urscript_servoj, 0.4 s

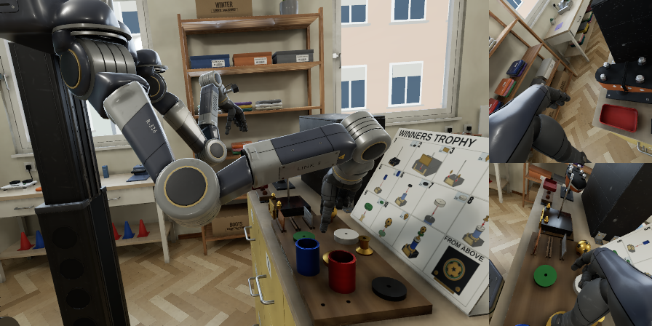R joints 39 48 -48 64 73 -92 -57, 513 -199 99, -23 9 -97, 37 93 0, 55, tips 15 -1 124, 15 95 125, 6 44 74, -10 40 66, -21 39 59. L joints 8 39 34 123 -24 -116 -17, 375 429 261, 0 0 -100, -72 -69 0, 96, tips 15 12 123, 21 -106 124, 4 -106 125, -13 -107 122, -28 -104 102. Torso joints 710. Base. Camera 287 -770 361, 9 98 -20, 99 -11 -7
servoj([0.6855, 0.8405, -0.8413, 1.1140, 1.2816, -1.6128, -0.9868]) # right
rq_move(108) # right
set_thumb([0.015, -0.001, 0.124]) # right
set_index([0.015, 0.095, 0.125]) # right
set_middle([0.006, 0.044, 0.074]) # right
set_ring([-0.010, 0.040, 0.066]) # right
set_little([-0.021, 0.039, 0.059]) # right
servoj([0.1392, 0.6873, 0.5869, 2.1442, -0.4155, -2.0174, -0.2926]) # left
rq_move(0) # left
set_thumb([0.015, 0.012, 0.123]) # left
set_index([0.021, -0.106, 0.124]) # left
set_middle([0.004, -0.106, 0.125]) # left
set_ring([-0.013, -0.107, 0.122]) # left
set_little([-0.028, -0.104, 0.102]) # left
set_torso([0.710])
set_base([0.000, 0.000, 0.0000])

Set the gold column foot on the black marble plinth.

servoj([0.5755, 1.0263, -0.8348, 0.6747, 1.3527, -1.7444, -1.3932]) # right
rq_move(110) # right
set_thumb([0.015, 0.000, 0.124]) # right
set_little([-0.022, 0.040, 0.059]) # right
servoj([0.1400, 0.6875, 0.5870, 2.1454, -0.4155, -2.0187, -0.2938]) # left
set_base([0.000, 0.000, 0.0002])
